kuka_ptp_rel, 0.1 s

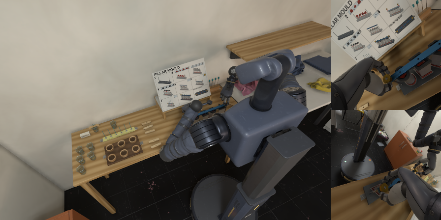R joints 60 49 -71 90 108 -87 -93, 451 -215 154, 0 0 -100, -63 78 -1, 23, tips 15 28 124, 24 67 125, 6 66 125, -10 40 66, -21 39 59. L joints 24 25 -47 125 8 -97 50, 449 88 156, 0 0 -100, -100 5 0, 24, tips 16 -27 124, 24 -66 125, 7 -66 125, -10 -40 66, -21 -39 59. Torso joints 792. Base. Camera -285 487 1097, 66 -20 -72, -37 -93 -8

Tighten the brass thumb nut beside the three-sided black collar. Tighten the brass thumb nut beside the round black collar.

R: PTP_REL {A1 -0.88, A2 3.87, A3 -0.96, A4 4.28, A5 -1.24, A6 8.92, A7 10.40}
R: GRIP(5.6)
R: SET_thumb({thumb_x 0.7, thumb_y 4.2, thumb_z -1.9})
R: SET_index({index_x -0.8, index_y -2.9, index_z -0.8})
R: SET_middle({middle_x 0.0, middle_y -2.2, middle_z -0.9})
R: SET_little({little_x 1.0, little_y 0.0, little_z 0.4})
L: PTP_REL {A1 1.85, A2 3.95, A3 0.04, A4 -1.43, A5 10.02, A6 7.40, A7 -10.94}
L: GRIP(5.9)
L: SET_thumb({thumb_x 1.2, thumb_y -10.7, thumb_z -3.9})
L: SET_index({index_x -0.7, index_y 5.1, index_z -0.7})
L: SET_middle({middle_x 0.0, middle_y 5.1, middle_z -1.8})
